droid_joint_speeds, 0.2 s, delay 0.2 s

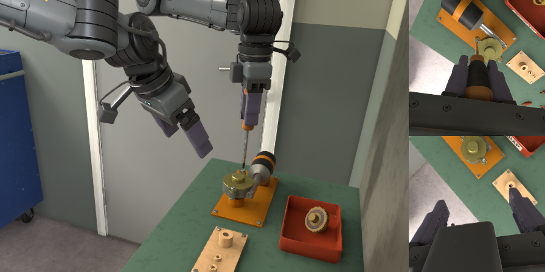R joints -2 46 -53 115 -23 -39 31, 272 -92 202, 26 44 -86, 86 -51 0, 94. L joints -5 1 -21 98 -35 -93 -95, 347 73 202, 0 1 -100, 49 -87 -1, 28. Torso joints 773. Base. Camera 505 -634 461, -32 86 -40, 93 36 5

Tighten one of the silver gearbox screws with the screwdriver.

[0.00, 0.00, 0.00, 0.00, 0.00, 0.00, 0.00, 0.00, -0.01, 0.06, -0.21, 0.03, 0.89, -0.01, 1.37, 1.00, 0.000, 0.000, 0.000, 0.00]
